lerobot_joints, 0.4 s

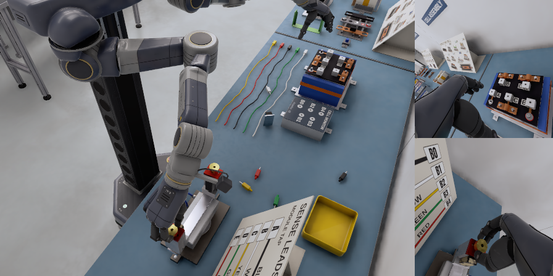R joints -38 88 91 91 -112 -61 45, 486 -369 172, 0 1 -100, -1 -100 -1, 20, tips 16 29 124, 24 64 125, 6 64 125, -10 40 60, -21 40 54. L joints 85 69 -64 104 40 -94 55, 441 511 231, 8 1 -100, -59 -80 -6, 96, tips 15 12 123, 21 -106 124, 4 -106 125, -13 -107 122, -28 -104 102. Torso joints 636. Base. Camera 754 -587 902, -38 52 -76, 81 59 -1
{"right_j1.pos": -38.4, "right_j2.pos": 87.5, "right_j3.pos": 91.0, "right_j4.pos": 90.8, "right_j5.pos": -112.1, "right_j6.pos": -61.0, "right_j7.pos": 44.7, "right_grip.pos": 20, "right_thumb_x.pos": 16.0, "right_thumb_y.pos": 29.3, "right_thumb_z.pos": 124.1, "right_index_x.pos": 24.0, "right_index_y.pos": 63.7, "right_index_z.pos": 125.4, "right_middle_x.pos": 6.3, "right_middle_y.pos": 64.1, "right_middle_z.pos": 125.1, "right_ring_x.pos": -9.9, "right_ring_y.pos": 40.5, "right_ring_z.pos": 60.2, "right_little_x.pos": -21.1, "right_little_y.pos": 39.9, "right_little_z.pos": 54.4, "left_j1.pos": 84.5, "left_j2.pos": 69.4, "left_j3.pos": -64.2, "left_j4.pos": 103.5, "left_j5.pos": 39.5, "left_j6.pos": -94.2, "left_j7.pos": 54.8, "left_grip.pos": 100, "left_thumb_x.pos": 15.0, "left_thumb_y.pos": 12.0, "left_thumb_z.pos": 123.1, "left_index_x.pos": 21.1, "left_index_y.pos": -105.6, "left_index_z.pos": 124.2, "left_middle_x.pos": 4.0, "left_middle_y.pos": -106.2, "left_middle_z.pos": 125.3, "left_ring_x.pos": -12.6, "left_ring_y.pos": -106.9, "left_ring_z.pos": 121.5, "left_little_x.pos": -28.2, "left_little_y.pos": -104.4, "left_little_z.pos": 102.2, "t1.pos": 636.2, "forward.pos": 0.0, "left.pos": 0.0, "turn_left.pos": 0.0}

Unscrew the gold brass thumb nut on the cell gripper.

{"right_j1.pos": -37.4, "right_j2.pos": 101.7, "right_j3.pos": 103.2, "right_j4.pos": 103.9, "right_j5.pos": -91.7, "right_j6.pos": -38.0, "right_j7.pos": -10.4, "right_grip.pos": 5, "right_thumb_x.pos": 17.0, "right_thumb_y.pos": 51.1, "right_thumb_z.pos": 117.0, "right_index_x.pos": 22.0, "right_index_y.pos": 52.7, "right_index_z.pos": 122.3, "right_middle_x.pos": 5.2, "right_middle_y.pos": 54.0, "right_middle_z.pos": 120.9, "right_ring_x.pos": -9.9, "right_ring_y.pos": 41.5, "right_ring_z.pos": 57.2, "right_little_x.pos": -21.2, "right_little_y.pos": 41.0, "right_little_z.pos": 51.8, "left_j1.pos": 84.5, "left_j2.pos": 69.4, "left_j3.pos": -64.3, "left_j4.pos": 103.5, "left_j5.pos": 39.4, "left_j6.pos": -94.1, "left_j7.pos": 54.8, "left_grip.pos": 100, "left_thumb_x.pos": 15.0, "left_thumb_y.pos": 11.9, "left_thumb_z.pos": 123.1, "left_index_x.pos": 21.1, "left_index_y.pos": -105.6, "left_index_z.pos": 124.2, "left_middle_x.pos": 4.0, "left_middle_y.pos": -106.2, "left_middle_z.pos": 125.3, "left_ring_x.pos": -12.6, "left_ring_y.pos": -106.9, "left_ring_z.pos": 121.5, "left_little_x.pos": -28.2, "left_little_y.pos": -104.4, "left_little_z.pos": 102.2, "t1.pos": 636.7, "forward.pos": 0.0, "left.pos": 0.0, "turn_left.pos": 0.0}
